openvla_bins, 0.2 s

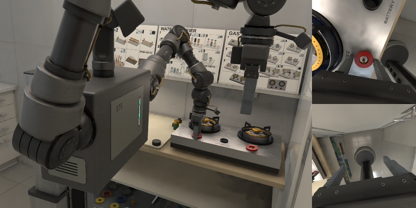R 197 -8 564, -5 95 30, -34 27 -90, 110. L 207 154 1319, -6 95 30, -40 26 -88, 58. Base. Camera 631, 5 -95 -30

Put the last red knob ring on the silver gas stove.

128 128 128 128 128 128 255 128 128 128 128 128 128 148 128 128 128
